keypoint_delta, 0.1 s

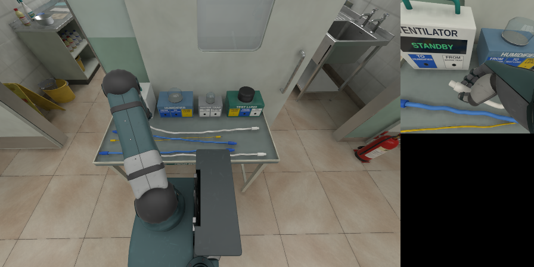R -381 787 656, -54 84 -2, 38 27 89, 16, tips 15 31 124, 24 62 125, 7 62 125. Base. Head -90 54. Camera 885, 0 81 58, 100 0 0

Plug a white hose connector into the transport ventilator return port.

R502504499490493520482489490t502520493i499490496m499490495 B500500500 E501500
